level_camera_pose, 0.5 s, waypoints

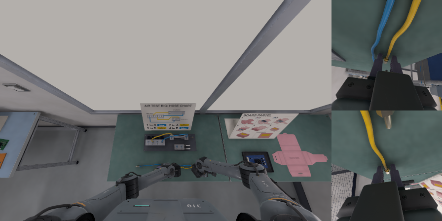R 346 1028 -119, 60 80 -3, 6 0 100, 21. L -56 1028 -124, -60 80 -6, 10 0 -99, 24. Base. Head 0 69. Camera 1046, 0 93 36, 100 0 0
R587757220560580497506500600021 L486757219440580494510500401024 B500500500 E500500

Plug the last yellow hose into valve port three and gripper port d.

R587757220560580497506500600000 L486757219441580494510501401000
